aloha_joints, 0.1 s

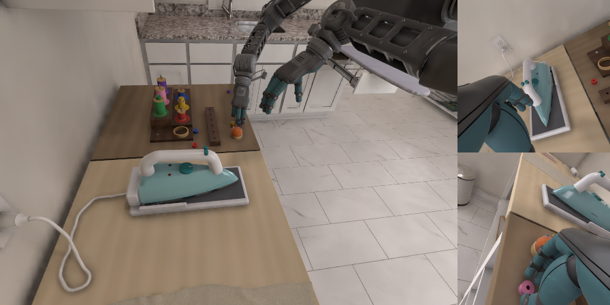R joints 3 58 -43 115 51 -39 -14, 368 -193 25, 0 0 -100, 58 82 0, 20, tips 15 29 124, 24 64 125, 6 63 126, -10 40 66. L joints 78 39 -94 136 38 -93 97, 395 60 254, 0 0 -100, -100 0 0, 96, tips 15 12 123, 21 -106 124, 4 -106 125, -13 -107 122. Torso joints 550. Base. Camera 778 494 567, -34 -65 -68, -91 42 6
[1.361, 0.681, -1.640, 2.370, 0.668, -1.623, 1.684, 1.00, 0.015, 0.012, 0.123, 0.021, -0.106, 0.124, 0.004, -0.106, 0.125, -0.013, -0.107, 0.122, 0.048, 1.004, -0.749, 2.011, 0.892, -0.676, -0.247, 0.21, 0.015, 0.029, 0.124, 0.024, 0.064, 0.125, 0.006, 0.063, 0.126, -0.010, 0.040, 0.066, 0.550, 0.000, 0.000, 0.000]

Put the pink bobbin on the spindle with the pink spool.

[1.361, 0.681, -1.640, 2.370, 0.668, -1.623, 1.684, 1.00, 0.015, 0.012, 0.123, 0.021, -0.106, 0.124, 0.004, -0.106, 0.125, -0.013, -0.107, 0.122, 0.047, 0.992, -0.757, 1.988, 0.891, -0.663, -0.262, 0.17, 0.015, 0.030, 0.124, 0.024, 0.063, 0.125, 0.006, 0.061, 0.126, -0.010, 0.040, 0.066, 0.550, 0.000, 0.000, 0.000]
